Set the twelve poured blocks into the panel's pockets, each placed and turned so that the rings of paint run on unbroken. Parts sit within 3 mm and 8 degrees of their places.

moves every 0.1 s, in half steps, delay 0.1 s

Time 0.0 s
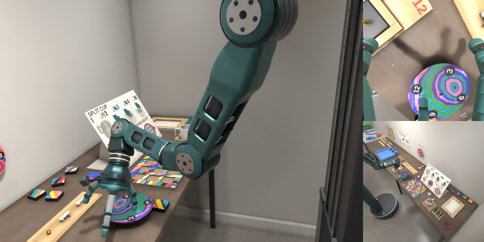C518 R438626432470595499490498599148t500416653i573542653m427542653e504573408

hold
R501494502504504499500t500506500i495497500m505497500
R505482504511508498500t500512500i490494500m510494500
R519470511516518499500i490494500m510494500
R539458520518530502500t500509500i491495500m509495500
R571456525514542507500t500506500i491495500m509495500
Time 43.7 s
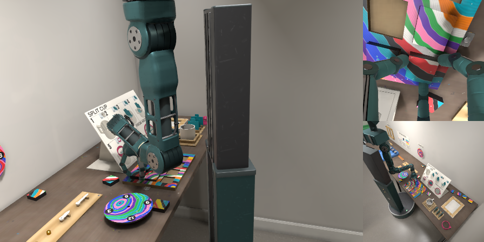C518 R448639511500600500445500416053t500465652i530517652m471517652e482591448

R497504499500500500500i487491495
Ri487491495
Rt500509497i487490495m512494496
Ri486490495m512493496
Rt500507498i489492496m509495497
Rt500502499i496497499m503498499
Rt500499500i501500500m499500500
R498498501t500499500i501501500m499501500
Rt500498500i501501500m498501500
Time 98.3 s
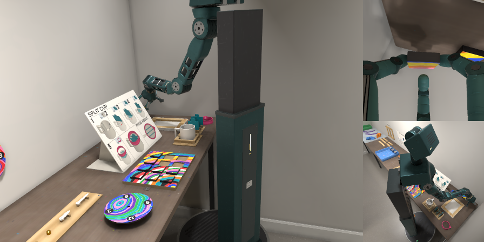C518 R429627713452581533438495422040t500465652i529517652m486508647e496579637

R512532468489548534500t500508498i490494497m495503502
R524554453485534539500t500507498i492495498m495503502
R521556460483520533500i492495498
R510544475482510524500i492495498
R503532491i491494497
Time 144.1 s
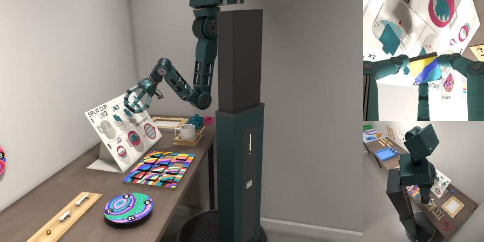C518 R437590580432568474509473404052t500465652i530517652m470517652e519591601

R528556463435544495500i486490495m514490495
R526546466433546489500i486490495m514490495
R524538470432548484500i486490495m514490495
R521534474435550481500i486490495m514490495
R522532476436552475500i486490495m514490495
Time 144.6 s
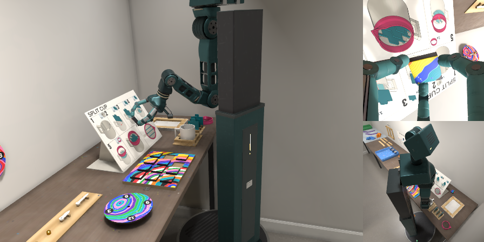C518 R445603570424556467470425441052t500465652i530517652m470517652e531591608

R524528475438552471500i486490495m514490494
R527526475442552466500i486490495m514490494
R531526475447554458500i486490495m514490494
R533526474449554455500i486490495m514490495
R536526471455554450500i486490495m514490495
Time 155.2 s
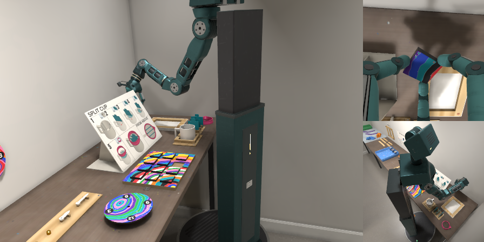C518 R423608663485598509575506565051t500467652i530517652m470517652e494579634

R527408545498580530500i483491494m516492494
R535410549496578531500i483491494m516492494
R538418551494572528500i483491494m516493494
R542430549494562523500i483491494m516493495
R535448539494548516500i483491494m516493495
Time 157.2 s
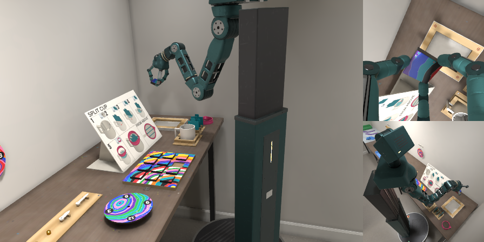C518 R463576663469591529587539470051t500467652i530517652m470517652e525582611

Ri483492493m516494494 B451501489
Ri483492493m516494494 B461500492
Ri483492494m517494495 B474500495
Ri483492494m517494494 B488500497
Ri483492494m517494494 B492500499
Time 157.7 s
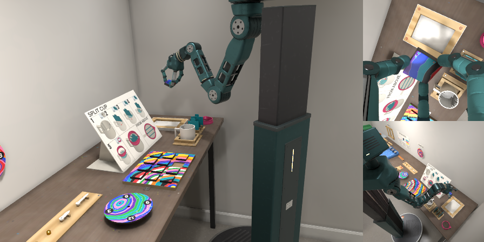C518 R482576647470590530586540467051t500467652i530517652m470517652e541582594

Ri483492494m517494494 B485500503
Ri483492494m517494494 B471500507
Ri483492494m517494495 B457500511
Ri483492494m517494495 B447499513
Ri483492494m517494494 B440499514
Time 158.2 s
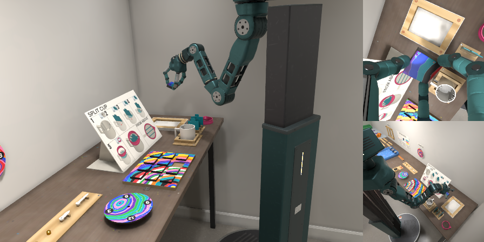C518 R486577639470591529586539467051t500467652i530517652m470517652e548582584

Ri483492494m517494494 B437499513
Ri483493494m517494494 B438499513
Ri483493494m517495494 B442499513
Ri483493494m517495494 B448499511
Ri483493494m517495494 B458500508
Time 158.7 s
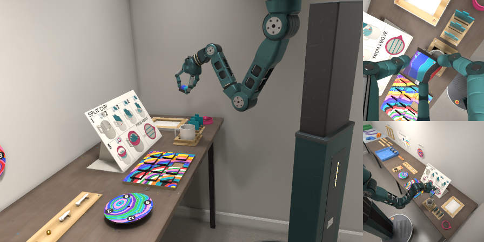C518 R503576607468591528588539472051t500467652i530517652m470517652e566582557

Ri483493494m517495495 B470500506
Ri483493494m517495495 B484500504
Ri483493494m517495495
Ri483493494m517495494
Ri483493494m517495494
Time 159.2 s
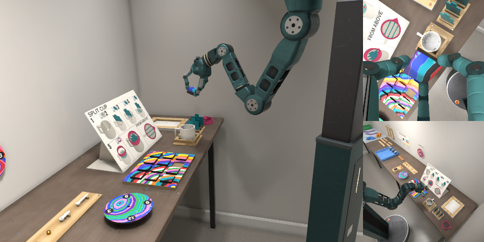C518 R511576594467590528588540474051t500467652i530517652m470517652e575582545

Ri483493494m517495494
Ri483493494m517495495
Ri483493494m517495495
Ri483493494m517495495
Ri483493494m517495494
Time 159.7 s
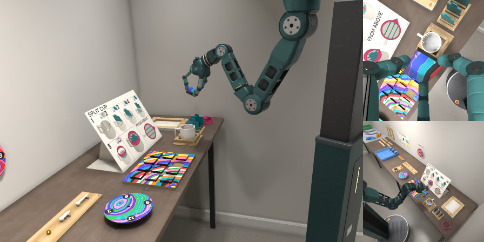C518 R510576594468591527588539474051t500467652i530517652m470517652e574582546

Ri483493494m517495494
Ri483493494m517495494
R497502495502494499500i482493494m517495495
R487508492506482494500i482493494m517495495
R471518488510464489500i482493494m517495495
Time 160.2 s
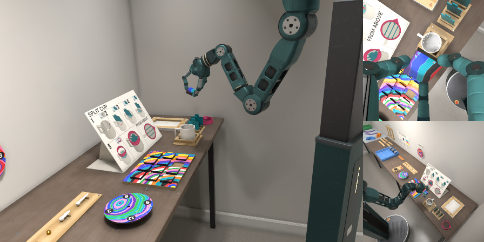C518 R510577595468591527589539476051t500467652i530517652m470517651e575582546

R456528481515448486500i482493494m517495494
R446536476518436484500i482493494m518495494
R440542470522426483500i482493494m518495494
R439546468525420484500i482493494m517495495
R440550467526418485500i482493494m517495495
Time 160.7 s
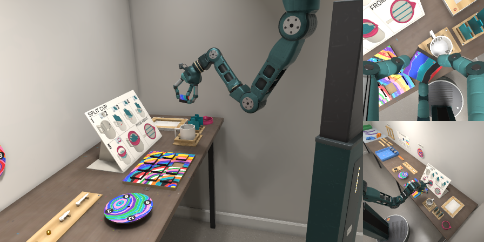C518 R498585589467591524593526527051t500467652i530517652m470517652e571580547

R442552466526418488500i482493494m518495494
R444554465526420488500i482493494m518495494
R445552464527420487500i482493494m518495494
R450552464527420487500i482493494m518495495
R453552464530420487500i482493494m518495495
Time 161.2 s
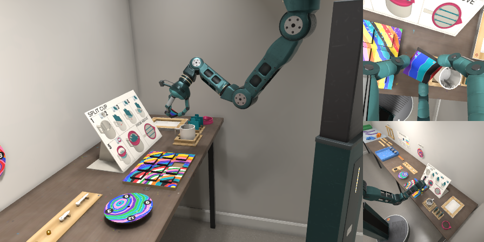C518 R482599579462590520550501587051t500467652i530517652m470517652e562575548

R456548462531420489500t500508497i482493493m518495494
R460544461531420489500i482493494m518495494
R460540461534420490500i482493494m518495494
R464534464535420491500i482493494m518495495
R469528463536422493500i482493494m518496495
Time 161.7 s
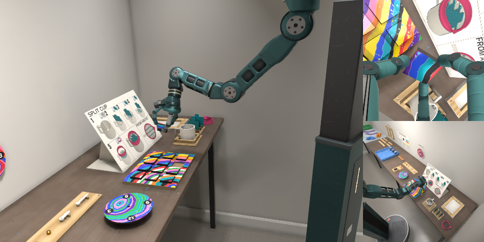C518 R471612569458589517478471593051t500467651i530517652m470517652e549567546

R473522463536422493500i482493494m518496495
R477516465538422492500i482493494m518495494
R483512466538420492500i482493494m518495494
R487508465538420492500t500508498i482493494m518496494
R493504464536420489500i482493494m518496494
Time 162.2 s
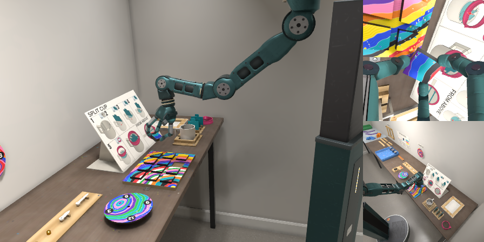C518 R464618560453587515423451540051t500467651i530517652m470517652e541562539

R499500462535422487500i482493494m518496494
R505496461532422484500i482493494m518496495
R511494459532422479500i482493494m518496495
R519496456530422476500i482493494m518496495
R530502454526424471500i482493494m518496494
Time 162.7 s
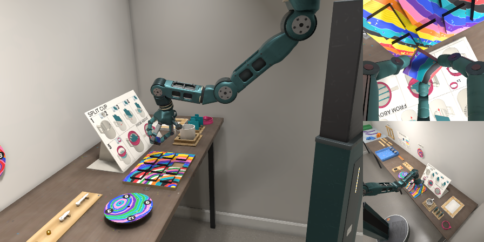C518 R464618549456590508415462463051t500467652i530517652m470517652e540564529

R545514452520426465500i481493494m518496494
R559530452513428458500i481493494m518496494
R567550456508436457500i482493494m518496494
R567562463504446462500i481493493m518496494
R556564473500458471500i481493493m518496494
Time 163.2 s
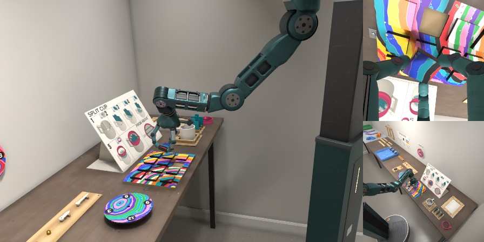C518 R478624537485599502453494412051t500467652i530517652m470517652e544569520

R540554484500472481500i481493493m518496494
R522534493499484491500i482493494m518496495
R509516496i482493494m518496494
Ri482493494m518496494
Ri481493493m518496494
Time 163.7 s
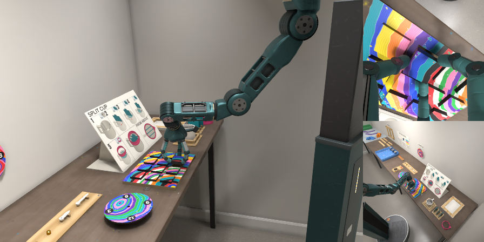C518 R488636532501600500475500403051t500467652i530517652m470517652e549572517

Ri481493493m518496494
R498504501t500506498i484495495m517497495
R497512502i485495495m516497495
R497516502t500505499i486495496m515498496
R498516501i486496496m515498496
R500510500i486495496m515498496
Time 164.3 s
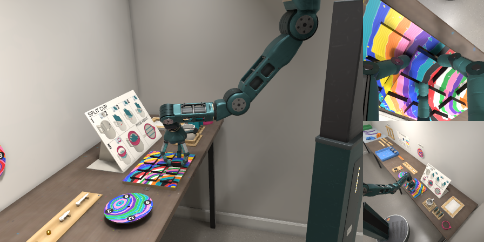C518 R487638533500600500474500403051t500467652i530517652m470517652e548572518

R502504496i486496496m515498496
R504504495t500504499i487496496m514498496
R502506496i487496496m513498496
Ri487496497m513498497
Ri487496496m513498497
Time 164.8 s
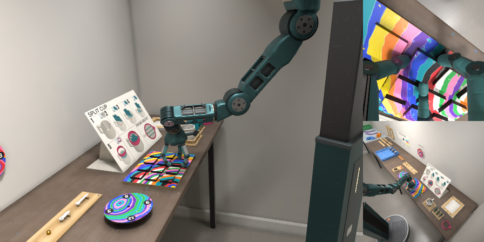C518 R487640532500600500474500403052t500467652i530517652m470517652e548572517

Ri487496497m513498497
Ri487496496m513498496
Ri487496496m513498496
Rt500502499i494498498m507499498
Rt500501500i500500501m500500501
Rt500499500i501500500m499500500
R500498500t500498500i501501500m499501500
Ri501501500m499501500
R500496500
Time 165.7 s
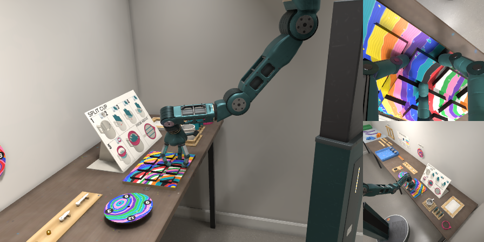C518 R487640532500600500474500403056t500465652i531518652m468518652e548572517

R500488500
R498474501499500503500
R497462499501498509500t500494500i505503500m495503500
R499456498502496518500t500488500i510506500m490506500
R507448493503490522500t500484500i514508500m487508500
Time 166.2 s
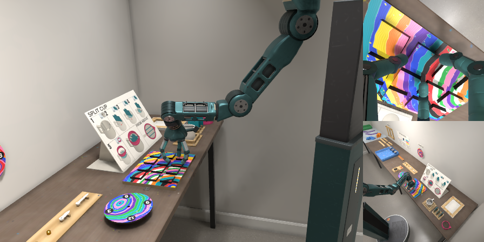C518 R487634532496600501475499403062t500461652i534519652m466520652e550574517

R522434486504482521500
R533424478506476520500
R540418474507474522500
R541418475505474523500
R541426478507476522500
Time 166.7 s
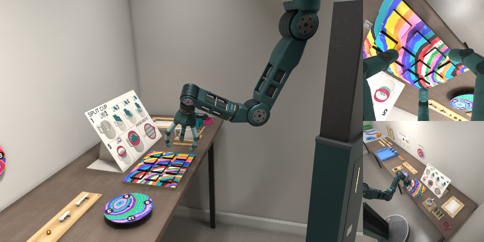C518 R493614527475597502494500400089t500447652i546526652m454526652e566583515

R532438484507482522500
R520452490504488521500
R507470496501494516500
R502488499
R497496499501500502500
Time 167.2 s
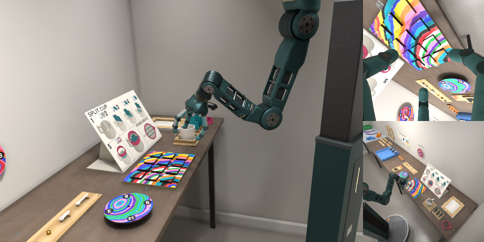C518 R499601524458591502505504400089t500447652i546527652m454526652e577587515

hold
R500500500
hold
hold
hold
